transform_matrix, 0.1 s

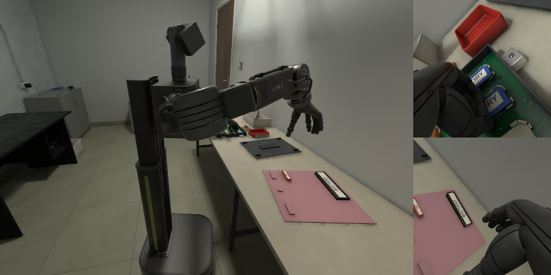R 491 -265 339, 0 0 -100, 90 44 0, 81, tips 13 -10 103, 18 89 104, 3 90 105, -11 90 102, -24 88 86. L 367 505 15, 2 0 -100, -97 -23 -2, 0, tips 15 -34 87, 16 -44 87, 5 -37 58, -8 -34 52, -17 -33 47. Base. Camera 201 -850 572, -3 91 -41, 100 4 1
right matrix: -0.436 0.900 0.001 0.491 0.900 0.436 0.002 -0.265 0.001 0.001 -1.000 0.339; gripper: 0.081; thumb: 0.013 -0.010 0.103; index: 0.018 0.089 0.104; middle: 0.003 0.090 0.105; ring: -0.011 0.090 0.102; little: -0.024 0.088 0.086
left matrix: 0.232 -0.972 0.021 0.367 -0.973 -0.232 0.001 0.505 0.003 -0.021 -1.000 0.015; gripper: 0.000; thumb: 0.015 -0.034 0.087; index: 0.016 -0.044 0.087; middle: 0.005 -0.037 0.058; ring: -0.008 -0.034 0.052; little: -0.017 -0.033 0.047
base: 0.000 0.000 0.000

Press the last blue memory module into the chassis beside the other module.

right matrix: -0.436 0.900 0.001 0.491 0.900 0.436 0.001 -0.264 0.001 0.001 -1.000 0.339
left matrix: 0.232 -0.972 0.017 0.366 -0.973 -0.232 0.003 0.506 0.001 -0.017 -1.000 0.031; thumb: 0.015 -0.032 0.089; index: 0.015 -0.047 0.090; middle: 0.005 -0.037 0.056; ring: -0.008 -0.034 0.050; little: -0.017 -0.033 0.045
